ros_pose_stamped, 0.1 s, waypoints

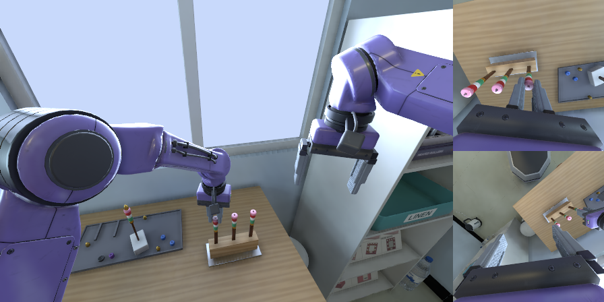R 478 -100 449, 0 0 -100, 0 100 0, 94. L 530 157 205, 0 0 -100, -13 99 0, 19. Base. Camera 138 22 699, 83 21 -51, 24 -97 0
right_pose: {position: {x: 0.4782, y: -0.1005, z: 0.4486}, orientation: {x: 0.002, y: 1.000, z: 0.001, w: 0.001}}
right_gripper: {position: 0.0940}
left_pose: {position: {x: 0.5300, y: 0.1570, z: 0.2049}, orientation: {x: -0.066, y: 0.998, z: -0.001, w: 0.000}}
left_gripper: {position: 0.0190}
base: {forward: 0.0000, left: 0.0000, turn_left: 0.000}

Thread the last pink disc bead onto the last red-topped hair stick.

right_pose: {position: {x: 0.4783, y: -0.1004, z: 0.4485}, orientation: {x: 0.002, y: 1.000, z: 0.001, w: 0.000}}
left_pose: {position: {x: 0.5299, y: 0.1567, z: 0.2057}, orientation: {x: -0.060, y: 0.998, z: -0.001, w: 0.001}}
left_gripper: {position: 0.0300}
